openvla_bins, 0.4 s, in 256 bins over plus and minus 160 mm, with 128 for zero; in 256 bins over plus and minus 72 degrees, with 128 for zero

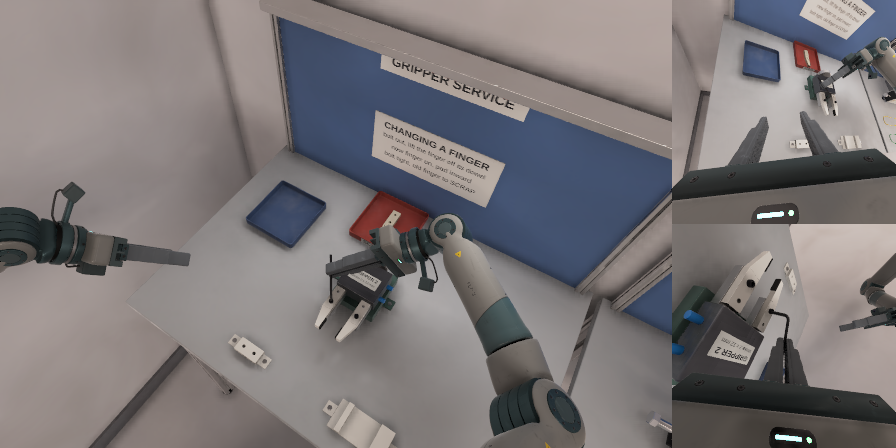R -6 99 917, -87 30 39, -49 -50 -71, 4. L -312 63 820, 65 17 74, 75 6 -66, 60. Base. Camera 906, -1 -58 -81

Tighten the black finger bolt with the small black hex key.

131 129 128 128 134 136 0 128 128 128 128 128 128 119 128 128 128
